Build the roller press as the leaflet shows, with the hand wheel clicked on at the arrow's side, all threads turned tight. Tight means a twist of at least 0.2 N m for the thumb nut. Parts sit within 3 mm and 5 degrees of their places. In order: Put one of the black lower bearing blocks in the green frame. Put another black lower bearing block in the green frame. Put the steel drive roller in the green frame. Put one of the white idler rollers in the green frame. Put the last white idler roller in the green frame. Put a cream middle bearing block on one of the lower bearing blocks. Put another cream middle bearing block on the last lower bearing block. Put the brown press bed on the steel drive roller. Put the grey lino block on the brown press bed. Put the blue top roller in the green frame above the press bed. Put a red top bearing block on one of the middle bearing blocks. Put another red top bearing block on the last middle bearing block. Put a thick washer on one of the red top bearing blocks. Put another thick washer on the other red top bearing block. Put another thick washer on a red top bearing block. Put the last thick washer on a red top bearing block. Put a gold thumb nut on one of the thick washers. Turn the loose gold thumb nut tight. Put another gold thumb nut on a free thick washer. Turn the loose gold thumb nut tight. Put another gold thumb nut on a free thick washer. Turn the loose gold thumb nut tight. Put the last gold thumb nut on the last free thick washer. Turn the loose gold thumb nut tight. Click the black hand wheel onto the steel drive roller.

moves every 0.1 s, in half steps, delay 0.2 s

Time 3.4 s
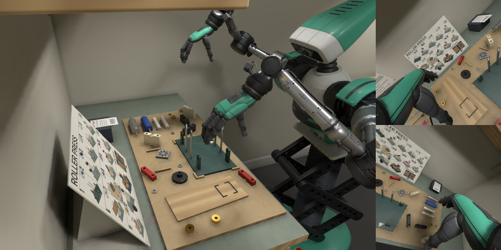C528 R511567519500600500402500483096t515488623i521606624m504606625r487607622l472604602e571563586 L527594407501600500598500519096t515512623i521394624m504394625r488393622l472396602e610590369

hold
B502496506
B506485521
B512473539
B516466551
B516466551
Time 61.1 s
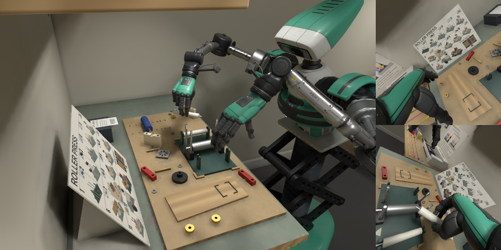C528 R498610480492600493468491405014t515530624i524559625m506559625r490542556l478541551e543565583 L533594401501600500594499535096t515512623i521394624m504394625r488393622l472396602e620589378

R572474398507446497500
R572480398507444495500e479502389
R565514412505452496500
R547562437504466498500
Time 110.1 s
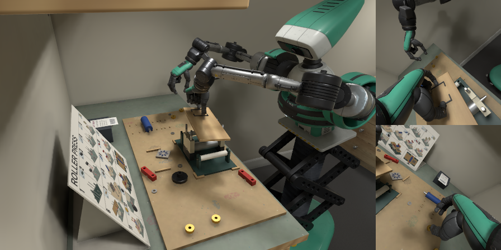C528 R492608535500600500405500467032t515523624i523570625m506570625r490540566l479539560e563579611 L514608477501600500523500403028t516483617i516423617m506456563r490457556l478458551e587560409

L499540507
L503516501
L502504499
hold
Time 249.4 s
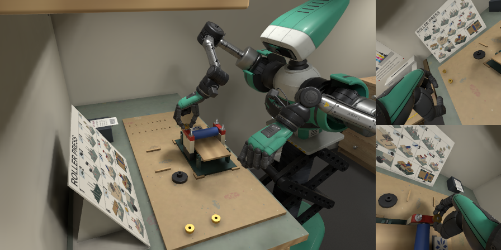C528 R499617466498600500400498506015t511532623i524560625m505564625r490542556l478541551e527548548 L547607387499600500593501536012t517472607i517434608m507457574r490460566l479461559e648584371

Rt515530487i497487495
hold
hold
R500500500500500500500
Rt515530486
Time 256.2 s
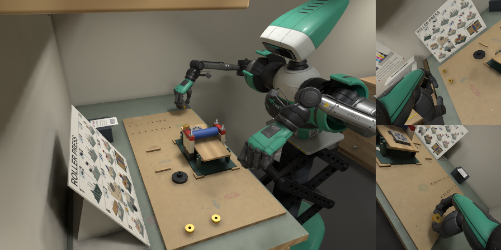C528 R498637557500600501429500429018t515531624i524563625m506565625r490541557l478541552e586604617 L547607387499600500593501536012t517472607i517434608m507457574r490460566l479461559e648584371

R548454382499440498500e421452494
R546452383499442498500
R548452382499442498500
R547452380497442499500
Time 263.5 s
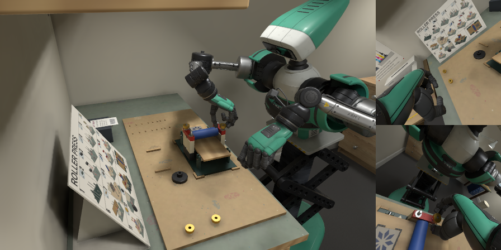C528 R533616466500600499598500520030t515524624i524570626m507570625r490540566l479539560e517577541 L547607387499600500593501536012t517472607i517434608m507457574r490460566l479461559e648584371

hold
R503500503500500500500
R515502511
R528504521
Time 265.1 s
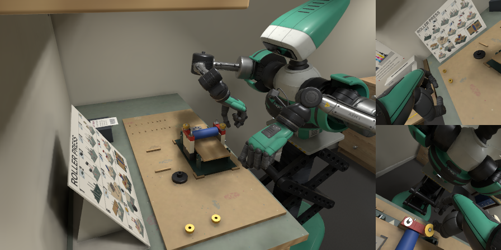C528 R542616466500600501596500529020t513535622i524570626m507570625r490540566l479539560e517577536 L547607387499600500593501536012t517472607i517434608m507457574r490460566l479461559e648584371

R478502509t501487502
R481500517t504488502
R486500523t508490502
R494500527t512495502e499492522
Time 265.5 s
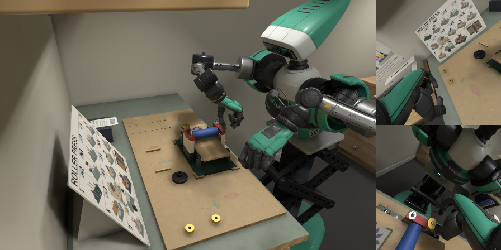C528 R538616465500600500596500529028t505527623i524570626m507570625r490540566l479539560e517577535 L547608387499600500593501536012t517472607i517434608m507457574r490460566l479461559e648584371

R507500525t513500501
R517500519t511505500
R524500510t507508500
R524500501t503510499
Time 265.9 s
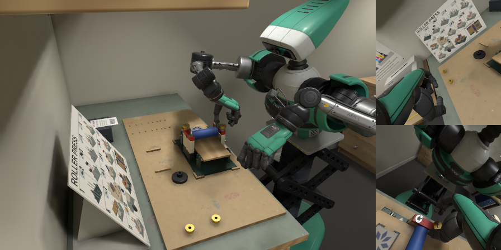C528 R537617470500600500596500529040t515514625i524570626m507570625r490540566l479539560e517577540 L547607387500600500593500536012t517472607i517434608m507457574r490460566l479461559e648584371

R520498491t499509499
R517498484t496509499
R510500478t494507499
R502500475
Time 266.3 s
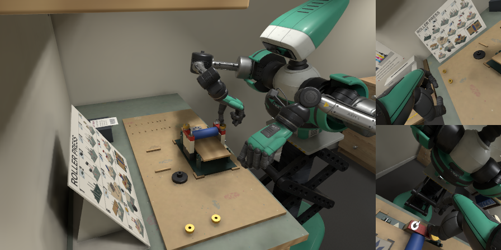C528 R541617470500600501596500529032t524523624i524570626m507570625r490540566l479539560e517577541 L547607387500600500593500536012t517472607i517434608m507457574r490460566l479461559e648584371

R492500475t490499500
R482502479t489494501
R475502487t489490502
R472504497t492486503
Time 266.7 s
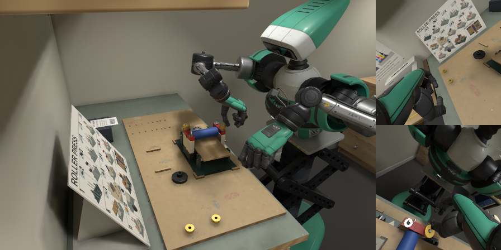C528 R542616467500600501596500529020t522534622i524570626m507570625r490540566l479539560e517577537 L547607387499600500593501536012t517472607i517434608m507457574r490460566l479461559e648584371

R475504508t496483504
R478504516t501483503e499496518
R486502523t506486502
R494500527t510492501
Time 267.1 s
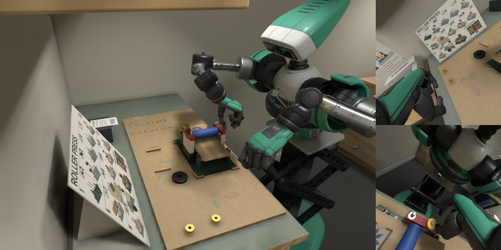C528 R538616465500600500596500529028t505527624i524570626m507570625r490540566l479539560e517578535 L547608387499600500593501536012t517472607i517434608m507457574r490460566l479461559e648584371

R506500524t511498501
R514500518t510504501
R521498508t507508500
R524498501t503510499
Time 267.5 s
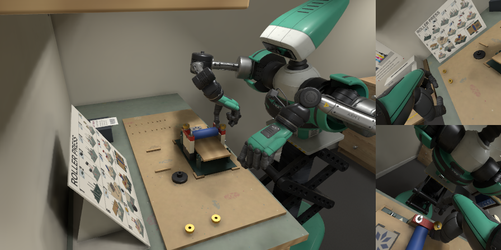C528 R538617470500600500596500529042t514513625i524570626m507570625r490540566l479539560e517577540 L547607387500600500593500536012t517472607i517434608m507457574r490460566l479461559e648584371

R523498492t500512499
R519498483t497513499
R512500477t494512499
R503500472t492509499
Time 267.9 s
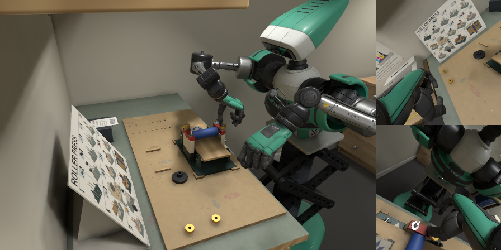C528 R541617470500600501596500528036t524518625i524570626m507570625r490540566l479539560e517577541 L546607387500600500593500536012t517472607i517434608m507457574r490460566l479461559e648584371

R493500473t490503499
R484502478t488497500e503494481
R476502489t489492501
R473502498t491488502
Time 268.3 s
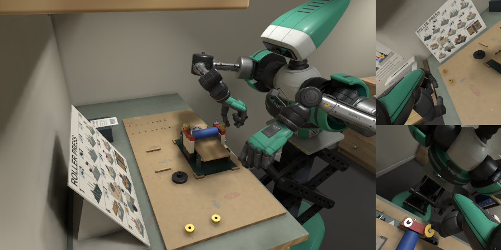C528 R542616466500600501596500529019t520536622i524570626m507570625r490540566l479539560e517577536 L547607387499600500593501536012t517472607i517434608m507457574r490460566l479461559e648584371

R475502508t495485503
R478502516t500484503
R485502521t505485503
R490502524t509489502
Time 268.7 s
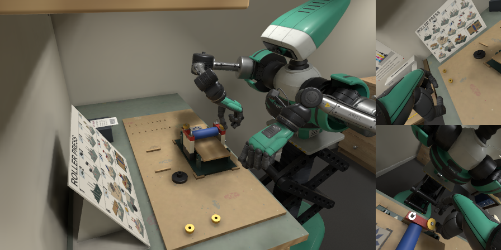C528 R539616465500600500596500529022t506533622i524570626m507570625r490540566l479539560e517577536 L547607387499600500593501536012t517472607i517434608m507457574r490460566l479461559e648584371

R483500507t513495502
R474500489t513502501
R479500485t508505500
Rt502507500
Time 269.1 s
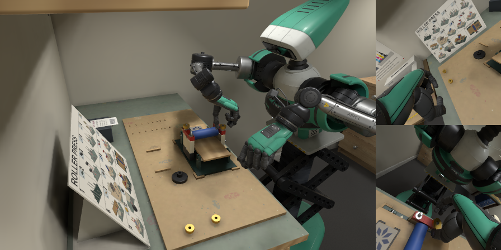C528 R535617468500600500596500529039t512516625i524570626m507570625r490540566l479539560e517578538 L547607387499600500593501536012t517472607i517434608m507457574r490460566l479461559e648584371

Rt499506500
hold
Rt498504500i500495500m500497500
Rt499507500i500493500m500491500
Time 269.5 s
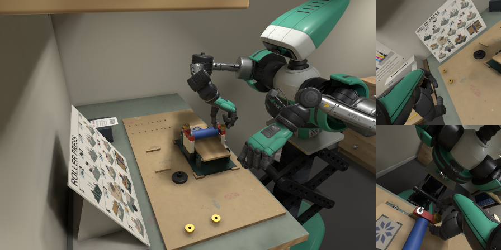C528 R533617466500600501596500529033t517522625i524570626m507570625r490540566l479539560e517578536 L547607387499600500593501536012t517472607i517434608m507457574r490460566l479461559e648584371

R502498499i500493500m500495500
Rt500507499i500493499
Ri500497499m499498499
Rt501514496i499493498m499492497r500500499l500500499
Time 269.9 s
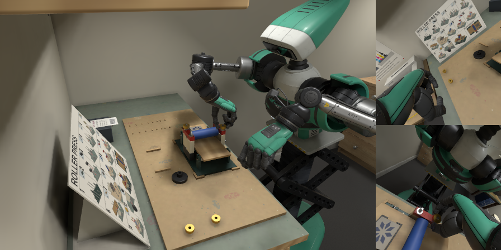C528 R533617466500600501596500529021t515528625i524564626m507565626r490540566l479539560e517578536 L547607387499600500593501536012t517472607i517434608m507457574r490460566l479461559e648584371

Rt502523492i497488496m499487495r500500497l500500497
Rt502524491i497487495m499486494
Rr500500497l501500497
Rr500500497l501501497
Rt502526490i498486495m500485494
Rt502529488i498484495m500484493r500500497l500500498
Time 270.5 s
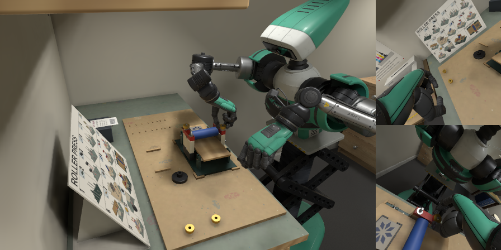C528 R533617466500600501596500529016t516532624i524561625m506564625r490540563l479539556e517578536 L547607387499600500593501536012t517472607i517434608m507457574r490460566l479461559e648584371

Rt503532486i497483494m500482492r500500497l500500498
R500498500500504500500t502528488i497485494m499484493l500500498
R500500500500524500500t501525490i497487495m499486494r500501497l500501498e499492522
R500500500500546500500t502528489i498486495m499485494l500501498
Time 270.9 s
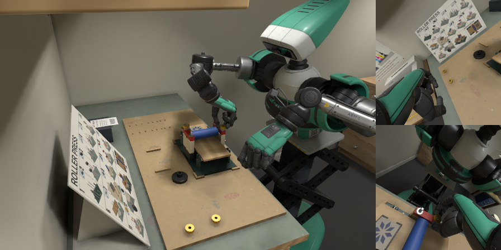C528 R533617466500600501596500529016t516532624i524561626m506563625r490540560l479540554e517578536 L547607387499600500593501536012t517472607i517434608m507457574r490460566l479461559e648584371

R502498499500558500500t502531487i497484494m500483492
R502500499500562500500t503532486m499482492r500501499l500501499
R502500499500564500500t504529488i497486495m499483493e502494562
R501500497500566500500t503524491i498488496m499486494r499501499l500501499
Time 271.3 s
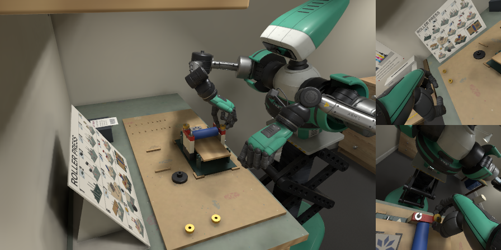C528 R533617467500600501600500503016t514532624i524560625m507564626r490541557l478541551e517577543 L547607387499600500593501536012t517472607i517434608m507457574r490460566l479461559e648584371

R501500497500568500500t504527489i498487495m499484493r499501499
R499500498498570501500t505530487i497486494m499483492r499502499
R499500498498568501500t505531487i497486494e514484559
R499500498500568500500r500501500
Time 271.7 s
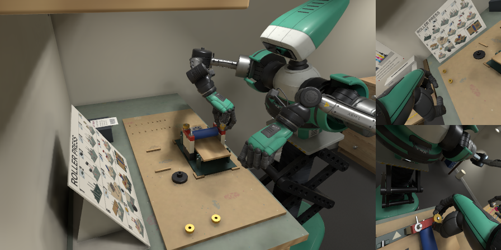C528 R534617467500600501588501452016t514531624i524560625m506564626r490542556l478542550e517576555 L547607387499600500593501536012t517472607i517434608m507457574r490460566l479461559e648584371

R499500498501568502500t506532486m498482492
R499500498501570502500
R497500499498570501500t508531486i497487495m497481491e522470541
R497500499498570501500t509531486
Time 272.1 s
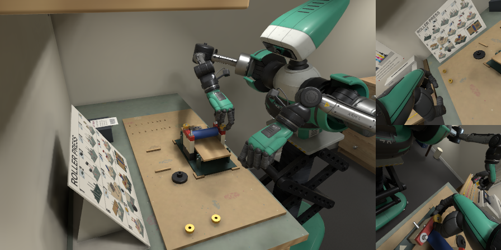C528 R534617467500600501555501417015t511532624i524559625m508564626r490543556l478542550e520573566 L547607387499600500593501536012t517472607i517434608m507457574r490460566l479461559e648584371

R497500497501568502500
R495500498501566502500t511532486e518458512
R493500499500552500500
R494500501500536500500t513533486
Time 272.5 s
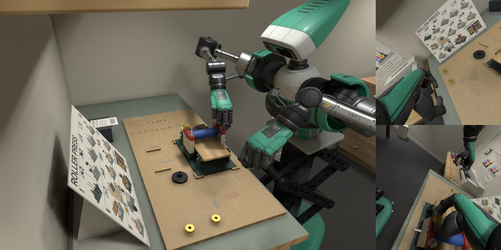C528 R535617466500600501510501401015t509532624i524558624m506565626r490543556l478542550e524567573 L547607387499600500593501536012t517472607i517434608m507457574r490460566l479461559e648584371

R494498501501526502500
R494500501501524502500t516532487
R494500501501526502500
R500500500500496500500
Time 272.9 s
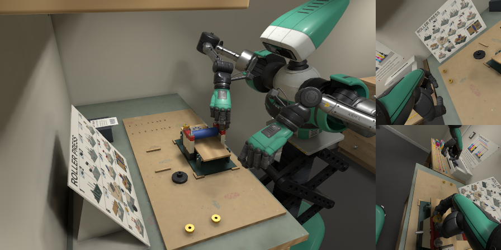C528 R535617466500600500486500401013t508533623i524558624m505564626r490543556l478542550e526562574 L547607387499600500593501536012t517472607i517434608m507457574r490460566l479461559e648584371

Rt517531486
hold
hold
hold
